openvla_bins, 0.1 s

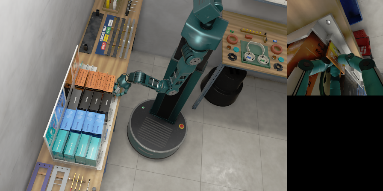R -180 -13 1797, -54 63 55, 44 78 -45, 6, tips 0 -9 152, 13 7 152, -9 5 153. Base. Camera 1594, 15 -50 -85

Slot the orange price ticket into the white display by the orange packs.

128 128 128 128 128 128 31 128 126 128 130 129 128 126 129 128 128 128 128
